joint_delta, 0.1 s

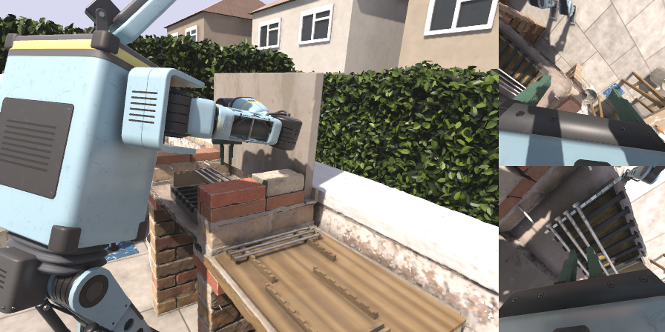R joints 96 39 -75 107 82 -99 31, 466 -170 213, 1 0 -100, -58 81 -1, 19. L joints 129 67 -78 124 115 -110 63, 342 308 400, 0 0 -100, 0 100 0, 110. Torso joints 463. Base. Camera -538 -707 506, 89 39 -26, 41 -91 5

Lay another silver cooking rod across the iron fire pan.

R502604520563531488572500 L498500499501499501500500 T501
